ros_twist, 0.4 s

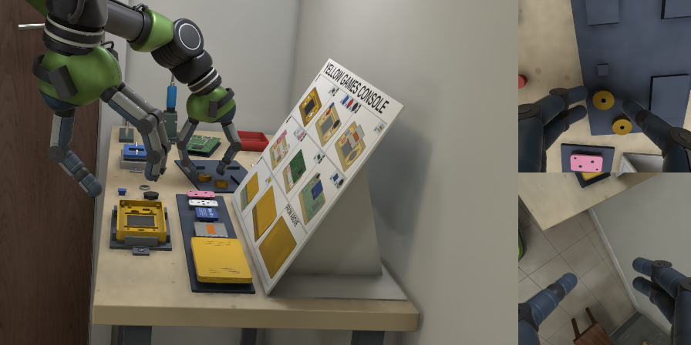R 455 -121 189, 44 10 -89, 90 -3 44, 59, tips 0 -38 145, 12 38 147, -12 38 147. L 386 524 35, 0 0 -100, 94 35 0, 37, tips 0 28 146, 12 -27 147, -12 -27 147. Base. Camera 761 -966 443, -17 95 -26, 97 20 9

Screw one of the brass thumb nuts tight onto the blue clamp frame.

right_twist: {linear: {x: 0.000, y: 0.000, z: 0.000}, angular: {x: 0.00, y: 0.00, z: 0.00}}
right_gripper: {position: 0.059}
right_thumb: {thumb_x: 0.000, thumb_y: 0.000, thumb_z: 0.000}
right_index: {index_x: 0.000, index_y: 0.000, index_z: 0.000}
right_middle: {middle_x: 0.000, middle_y: 0.000, middle_z: 0.000}
left_twist: {linear: {x: 0.000, y: -0.001, z: -0.017}, angular: {x: 0.00, y: 0.00, z: 0.00}}
left_gripper: {position: 0.030}
left_thumb: {thumb_x: 0.000, thumb_y: -0.006, thumb_z: -0.002}
left_index: {index_x: 0.000, index_y: 0.009, index_z: -0.001}
left_middle: {middle_x: 0.000, middle_y: 0.009, middle_z: -0.001}
cmd_vel: {linear: {x: 0.000, y: 0.000}, angular: {z: 0.000}}
